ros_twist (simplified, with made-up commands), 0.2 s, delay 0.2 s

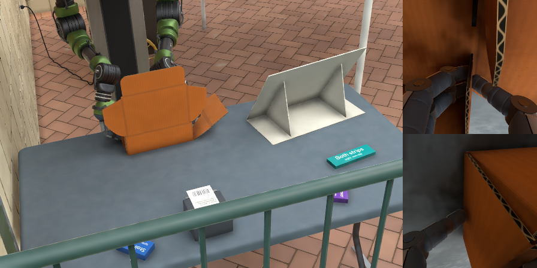R 553 -116 764, 39 32 -86, -17 95 27, 14, tips 0 -12 142, 12 19 145, -12 18 146. L 592 131 773, 28 -5 -96, 1 100 -5, 0, tips 0 8 144, 12 -6 145, -12 -5 145. Base. Camera 2211 -247 1876, -80 21 -57, 29 96 -5

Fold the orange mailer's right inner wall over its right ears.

right_twist: {linear: {x: 0.002, y: -0.001, z: 0.001}, angular: {x: 0.00, y: 0.00, z: 0.00}}
right_gripper: {position: 0.034}
right_thumb: {thumb_x: 0.000, thumb_y: -0.003, thumb_z: 0.005}
right_index: {index_x: 0.000, index_y: 0.010, index_z: 0.009}
right_middle: {middle_x: 0.000, middle_y: 0.006, middle_z: 0.001}
left_twist: {linear: {x: 0.000, y: 0.000, z: 0.000}, angular: {x: 0.00, y: 0.00, z: 0.00}}
left_gripper: {position: 0.000}
left_thumb: {thumb_x: 0.000, thumb_y: 0.000, thumb_z: 0.000}
left_index: {index_x: 0.000, index_y: 0.000, index_z: 0.000}
left_middle: {middle_x: 0.000, middle_y: 0.000, middle_z: 0.000}
cmd_vel: {linear: {x: 0.000, y: 0.000}, angular: {z: 0.00}}
